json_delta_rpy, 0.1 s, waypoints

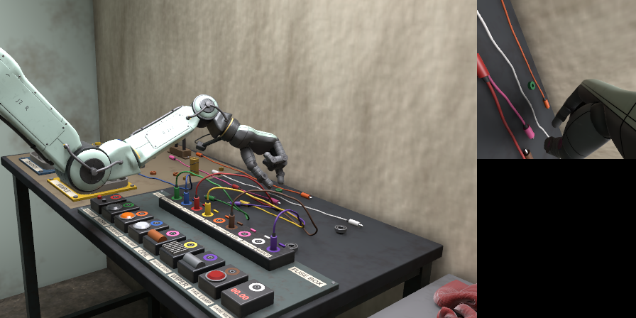R 650 -447 65, -25 -59 -77, 87 -49 9, 9, tips 20 36 148, 21 76 150, 8 53 90, -13 48 80. Base. Camera -566 -829 476, 89 36 -27, 38 -93 2

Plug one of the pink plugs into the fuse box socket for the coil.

{"arm": {"position": {"x": 5.1, "y": 3.5, "z": -25.2}, "rotation": {"roll": -10.6, "pitch": 5.7, "yaw": -0.6}, "thumb": {"thumb_x": 0.0, "thumb_y": 0.2, "thumb_z": -0.2}, "index": {"index_x": 0.3, "index_y": 0.0, "index_z": 0.2}, "middle": {"middle_x": -0.1, "middle_y": -0.1, "middle_z": 0.0}, "ring": {"ring_x": 0.0, "ring_y": -0.1, "ring_z": -0.9}}, "base": {"forward": -0.6, "left": 0.0, "turn_left": 0.0}}
